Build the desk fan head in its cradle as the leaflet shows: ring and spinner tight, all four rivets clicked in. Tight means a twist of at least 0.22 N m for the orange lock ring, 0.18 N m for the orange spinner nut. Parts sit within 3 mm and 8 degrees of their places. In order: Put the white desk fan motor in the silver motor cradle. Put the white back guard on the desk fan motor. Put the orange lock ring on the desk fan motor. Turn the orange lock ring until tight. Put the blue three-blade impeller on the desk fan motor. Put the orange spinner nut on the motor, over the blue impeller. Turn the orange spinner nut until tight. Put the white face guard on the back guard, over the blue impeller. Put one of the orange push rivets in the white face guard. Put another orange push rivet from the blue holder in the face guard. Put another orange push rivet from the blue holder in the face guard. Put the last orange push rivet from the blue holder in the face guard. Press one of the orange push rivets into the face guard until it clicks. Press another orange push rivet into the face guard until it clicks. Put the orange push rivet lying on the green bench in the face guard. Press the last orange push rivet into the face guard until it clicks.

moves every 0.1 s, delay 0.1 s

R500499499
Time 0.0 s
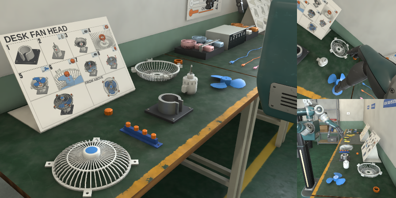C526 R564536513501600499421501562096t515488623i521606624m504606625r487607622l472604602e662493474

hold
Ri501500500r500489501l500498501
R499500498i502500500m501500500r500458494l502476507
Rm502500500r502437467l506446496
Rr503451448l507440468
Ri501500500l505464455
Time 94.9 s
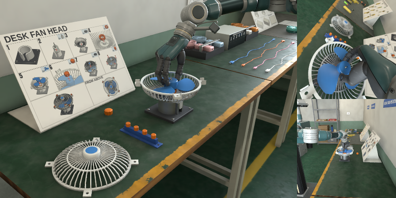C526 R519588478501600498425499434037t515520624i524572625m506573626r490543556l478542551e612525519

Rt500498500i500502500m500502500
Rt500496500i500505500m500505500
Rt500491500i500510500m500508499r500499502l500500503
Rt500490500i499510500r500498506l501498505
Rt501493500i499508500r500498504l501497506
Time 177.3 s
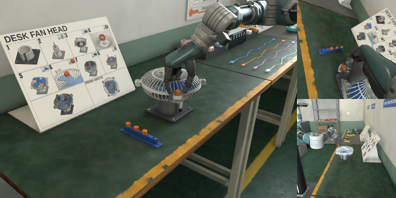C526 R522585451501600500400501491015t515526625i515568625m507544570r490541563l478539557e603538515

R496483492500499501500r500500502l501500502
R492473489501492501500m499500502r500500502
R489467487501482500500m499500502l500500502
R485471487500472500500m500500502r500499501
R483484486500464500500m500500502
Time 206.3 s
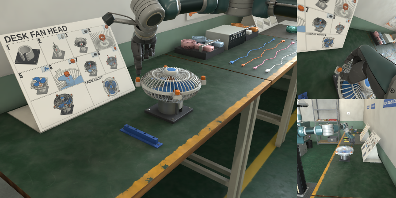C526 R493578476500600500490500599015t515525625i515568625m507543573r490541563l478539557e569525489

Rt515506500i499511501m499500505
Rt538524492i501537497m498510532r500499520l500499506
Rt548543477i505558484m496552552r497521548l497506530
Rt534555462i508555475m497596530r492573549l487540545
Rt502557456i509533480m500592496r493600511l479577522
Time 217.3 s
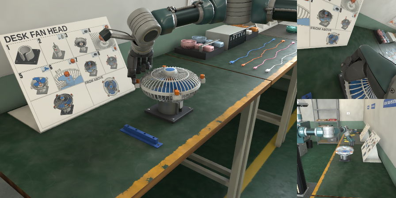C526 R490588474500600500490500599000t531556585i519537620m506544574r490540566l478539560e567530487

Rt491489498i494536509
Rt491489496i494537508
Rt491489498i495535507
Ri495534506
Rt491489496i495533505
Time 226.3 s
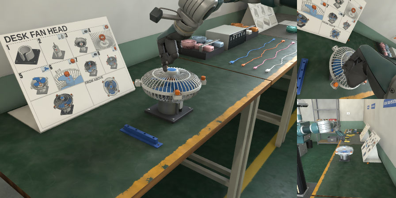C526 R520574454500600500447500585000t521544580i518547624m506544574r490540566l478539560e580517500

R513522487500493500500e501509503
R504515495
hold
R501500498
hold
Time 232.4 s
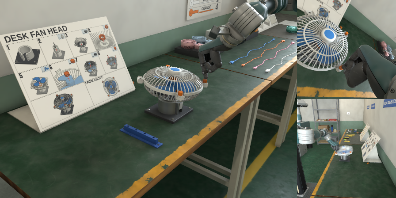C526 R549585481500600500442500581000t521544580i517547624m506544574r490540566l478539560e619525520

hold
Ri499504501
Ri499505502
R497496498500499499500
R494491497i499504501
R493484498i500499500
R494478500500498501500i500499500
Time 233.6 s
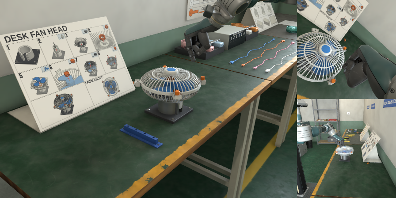C526 R533573491501600500418501557000t521544580i517548624m506544574r490540566l478539560e624520521

R456509534500467501500
R468516524500476502500
R483521513501487502500
R494516504501494501500
hold
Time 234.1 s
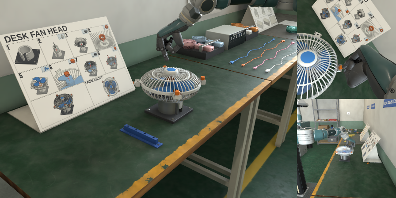C526 R517581505501600500401501516000t521544580i517548624m506544574r490540566l478539560e621526520

hold
hold
hold
R500502499
R499504499
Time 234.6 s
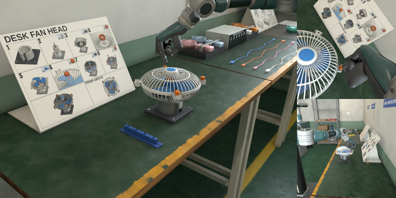C526 R517581505501600500401500516000t521544580i517548624m506544574r490540566l478539560e621526520

R499504499
R500503498
R500503499
R500504501i500501500
R500505502
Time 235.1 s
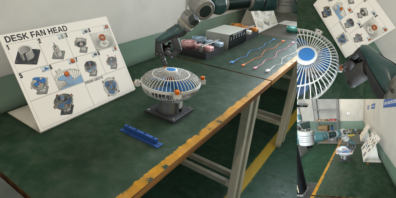C526 R516583505500600500401500516000t521544580i517548624m506544574r490540566l478539560e620528520

R500505502i500502501
R500506502i499504501
R500506501i500502501
R500506500i500498499
R501507500
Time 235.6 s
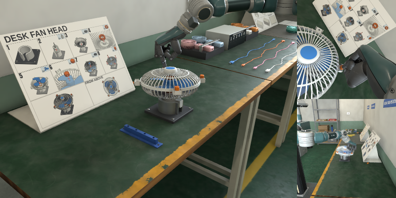C526 R516585507500600500401500516000t521544580i517547624m506544574r490540566l478539560e620529520

R501509499
R500500499500500500500i500501501
R501499498500500499500i499503501
Ri500502501
R501500498
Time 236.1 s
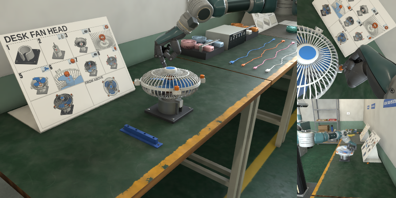C526 R516585507500600500401500516000t521544580i517547624m506544574r490540566l478539560e620529520

hold
hold
R501499498
R502496495i499501500
R502492492500500499500i499501500
R501485493
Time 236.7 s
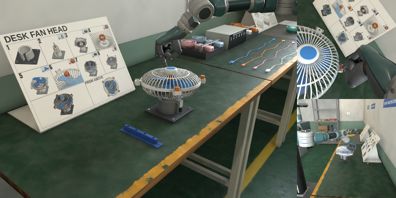C526 R517584506501600500401501516000t521544580i517547624m506544574r490540566l478539560e621528520

R500480495
R500477497i500499500
R500477498
R501485499i500499500
R500494499
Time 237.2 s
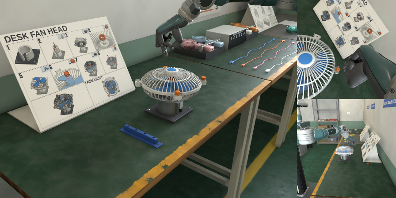C526 R517574505501600500401501516000t521544580i517547624m506544574r490540566l478539560e621524520

hold
hold
Ri500501500
Rt500500508i499509502
Rt498491529i498528504
Rt496467542i497546502
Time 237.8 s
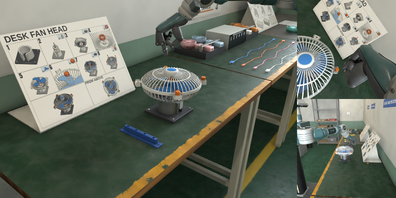C526 R516574505501600500401501516000t521544592i516556627m506544574r490540566l478539560e620524520

Rt495449532i499546498l501500500
Rt496456513i500535495
Rt498474500
hold
hold
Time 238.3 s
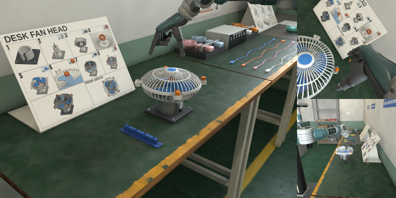C526 R516574505501600500401501516071t515489623i515605624m506544574r490540566l478539560e620524520

hold
R496502507500495501500t500507501i500497501
R491504516500489502500t500511501i500492501
R486507526500482503500t500513501i500489502
R483510532499477503500t500512500i500488500
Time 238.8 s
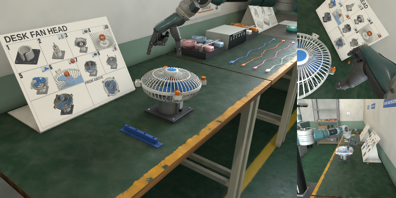C526 R513575511499600500400499500056t515499624i515597625m506544574r490540566l478539560e619527520

R480511536499475504500t500512500i500488500
R480510536500475504500t500513500i500489500
R483509531500478504500t500513500i500488500
R486508526500482504500t500511500i500488500
R488507523501484503500t500509500i500488500
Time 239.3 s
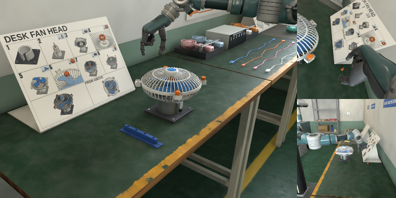C526 R503581530493600495409492460027t515518624i515577625m506544574r490540566l478539560e603537515

R491505518501487502500t500498500i500499500
R493504512501491501500t500503499i500495499m500500499r500500499l501500499
R495503510501494501500t500501500i500497500m500500501r501500500l501500500
R498501505500495501500t500504500i500496500m500500501r500500501
R501501500t500503500i500498500r500500501
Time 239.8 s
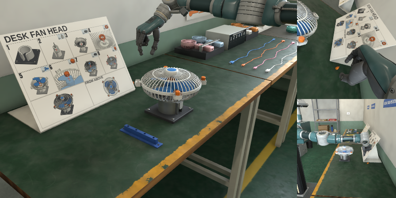C526 R499583537491599493418489444019t515523624i516570625m506544574r490540566l479539560e583535503

R502500498t500505499i500495499m500500499r500500499
R503499498501500500500t499500500i499500500m500499500r500500499
Rt500501500i500499500m500499500
Rt501507499i501494499m500500498r500500498l500500498
Rt500501500i500499500m500501500r500500501l499500500
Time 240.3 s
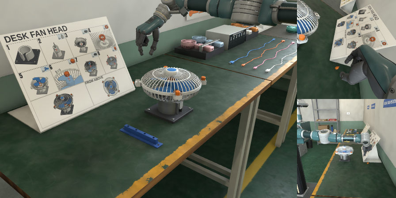C526 R499583538491599494418489444013t515527624i516566625m506543574r490540565l479539559e581535502

R502499497i499502501r500500501l500500501
R502499498t499496501 B500500501
R503499498 B500500502
R503499498e492497493
R504499499e494498494 B500499502
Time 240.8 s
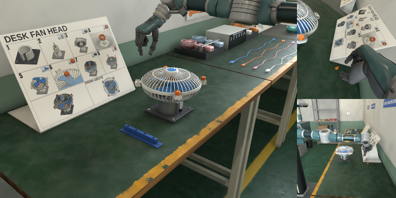C526 R499583538491599494418489444016t515525624i515568626m506544574r490540566l479539560e578534500

R503499498500501500500e494499495 B500499503
R504500499e493498493
R504499498e494497493 B500500502
R503499496e499500497
R503499497
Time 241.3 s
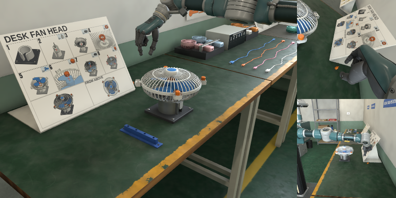C526 R498583538491599494418489444016t515525624i515568626m506544574r490540566l479539560e574532496

B500499501
hold
hold
hold
R501499498503499501500e521510520
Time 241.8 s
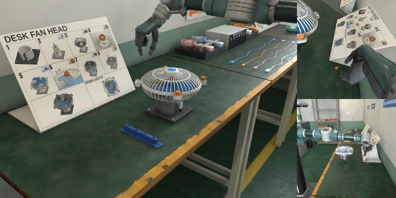C526 R498583538491599494418489443016t515525624i515568626m506544574r490540566l479539560e574532497

R502499497505497503500e540515534
R506499497505497504500
R506500494505496504500
R503500493511492508500
R504501494517489511500
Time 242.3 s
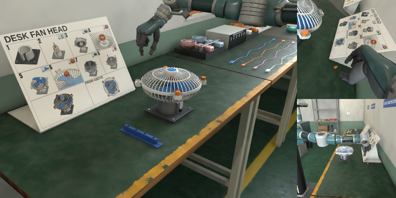C526 R499583537483598505424491436016t515525624i515568626m506544574r490540566l479539560e593538511

R506502495519487513500
R506502495519487513500
R504502495516489511500e522505509
R503501496511492508500e515504505
R501500497506496504500
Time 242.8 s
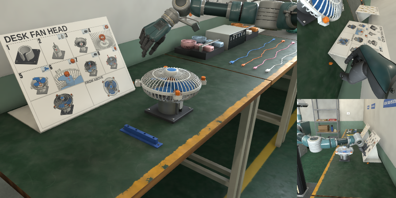C526 R500584536461587529440499420016t515525624i515568626m506544574r490540566l479539560e608542517

hold
R500499498
hold
R501499499
hold
R502499500 B500500501
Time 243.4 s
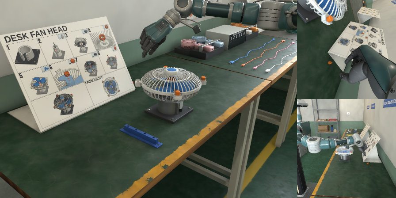C526 R501584536460587530441500419016t515525624i515568626m506544574r490540566l479539560e608543517

B500500502
R502500500 B500499503
R503500501500501500500 B500499504
R504499502 B500499505
R505499502500501500500 B500499505
